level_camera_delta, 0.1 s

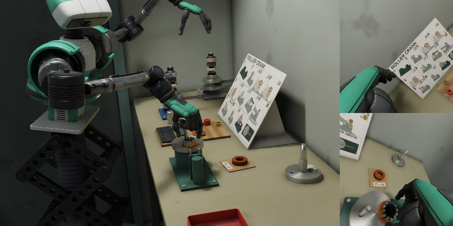R 18 531 1336, 0 100 0, 93 1 -36, 34, tips 15 13 124, 14 80 126, 6 44 74, -10 40 66, -21 39 59. L 82 276 1860, 0 100 -1, -99 0 11, 96, tips 15 12 123, 21 -106 124, 4 -106 125, -13 -107 122, -28 -104 102. Base. Camera 660, -3 32 95, 100 8 0

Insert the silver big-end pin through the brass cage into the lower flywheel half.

R500500500500500500501t500499501i501502501m500500503r500500500l501500499 L500500500 B500500500
